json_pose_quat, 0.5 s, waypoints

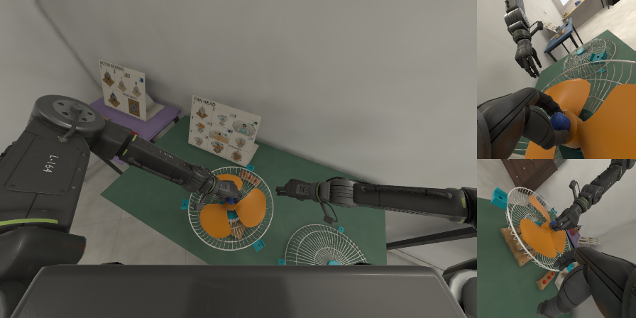R 368 -191 213, 29 2 -96, 25 96 9, 64, tips 13 1 105, 19 77 106, 6 78 106, -8 34 56, -18 33 50. L 358 31 185, 0 -6 -100, -7 100 -6, 24, tips 13 -20 104, 20 -56 105, 5 -57 105, -8 -34 51, -17 -33 46. Base. Head 0 54. Camera 127 1 789, 58 0 -81, 0 -100 0
{"right": {"position": [0.368, -0.191, 0.213], "rotation": [0.144, 0.131, 0.980, 0.028], "gripper": 0.064, "thumb": [0.013, 0.001, 0.105], "index": [0.019, 0.077, 0.106], "middle": [0.006, 0.078, 0.106], "ring": [-0.008, 0.034, 0.056], "little": [-0.018, 0.033, 0.050]}, "left": {"position": [0.358, 0.031, 0.185], "rotation": [0.001, 0.034, -0.999, 0.030], "gripper": 0.024, "thumb": [0.013, -0.020, 0.104], "index": [0.020, -0.056, 0.105], "middle": [0.005, -0.057, 0.105], "ring": [-0.008, -0.034, 0.051], "little": [-0.017, -0.033, 0.046]}, "base": [0.000, 0.000, 0.000], "head": [0.001, 0.949]}

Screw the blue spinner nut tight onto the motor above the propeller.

{"right": {"position": [0.368, -0.192, 0.213], "rotation": [0.144, 0.131, 0.980, 0.029], "index": [0.020, 0.077, 0.105], "middle": [0.006, 0.079, 0.106]}, "left": {"position": [0.359, 0.031, 0.186], "rotation": [0.000, -0.567, -0.824, 0.010], "gripper": 0.009, "thumb": [0.015, -0.046, 0.095], "index": [0.019, -0.047, 0.102], "middle": [0.005, -0.045, 0.100], "ring": [-0.009, -0.034, 0.048], "little": [-0.018, -0.034, 0.044]}, "head": [0.004, 0.950]}
